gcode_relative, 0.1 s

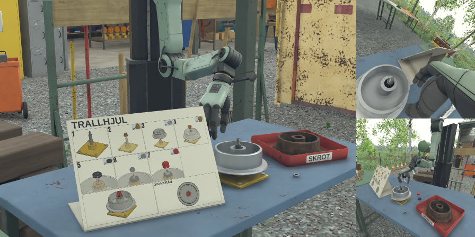R 530 50 151, 1 1 -100, 66 -75 0, 61, tips 19 16 148, 30 96 150, 8 96 150, -13 48 80. Base. Camera 2029 -529 614, -93 27 -25, 28 96 0

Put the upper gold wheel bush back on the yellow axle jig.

G91 G1 X-16.0 Y-14.6 Z-7.7 A-0.1 B-0.2 C-7.6 S60.9
